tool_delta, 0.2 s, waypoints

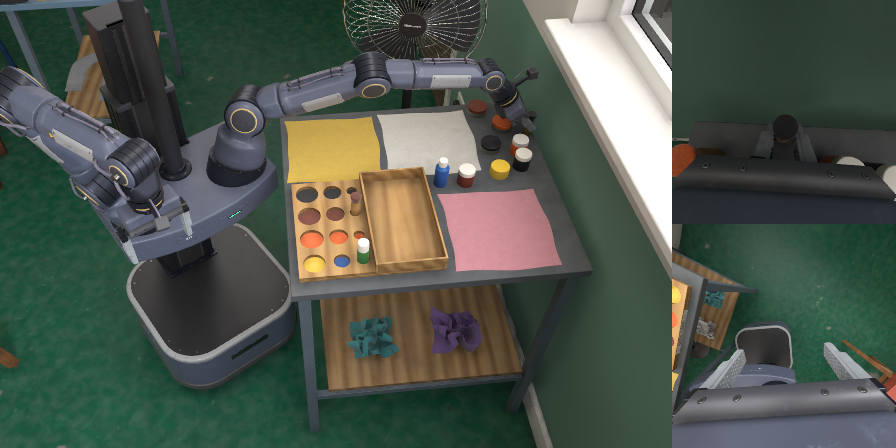R -362 1021 829, 0 100 0, -80 0 -60, 110. L 527 1202 1395, 64 77 5, 7 0 -100, 23. Base. Camera 1238, -1 76 65, 100 1 0

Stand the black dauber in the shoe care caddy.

R500500500500500500500 L506500486500500500497 B500500500
